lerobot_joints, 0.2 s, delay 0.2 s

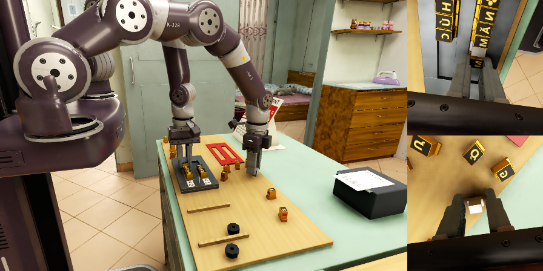R joints -16 55 23 63 -1 40 64, 534 -54 35, 0 -1 -100, 73 68 -1, 32. L joints -33 28 36 106 -2 10 125, 322 20 46, 0 1 -100, -100 0 0, 17. Torso joints 688. Base. Camera 204 -662 375, 25 91 -32, 97 -26 0
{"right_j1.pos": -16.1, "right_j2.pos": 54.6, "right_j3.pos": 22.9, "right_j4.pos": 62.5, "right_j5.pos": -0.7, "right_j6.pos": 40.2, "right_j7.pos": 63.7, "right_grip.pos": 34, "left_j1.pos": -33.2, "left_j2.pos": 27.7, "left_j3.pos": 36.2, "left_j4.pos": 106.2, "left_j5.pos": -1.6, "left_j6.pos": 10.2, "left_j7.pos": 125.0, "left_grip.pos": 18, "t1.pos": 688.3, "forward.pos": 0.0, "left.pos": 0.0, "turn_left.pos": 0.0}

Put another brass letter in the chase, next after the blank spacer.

{"right_j1.pos": -15.9, "right_j2.pos": 54.7, "right_j3.pos": 22.9, "right_j4.pos": 62.5, "right_j5.pos": -0.6, "right_j6.pos": 40.1, "right_j7.pos": 63.4, "right_grip.pos": 34, "left_j1.pos": -33.1, "left_j2.pos": 28.0, "left_j3.pos": 36.2, "left_j4.pos": 106.1, "left_j5.pos": -1.2, "left_j6.pos": 10.1, "left_j7.pos": 124.4, "left_grip.pos": 0, "t1.pos": 688.0, "forward.pos": 0.1, "left.pos": 0.0, "turn_left.pos": 0.0}
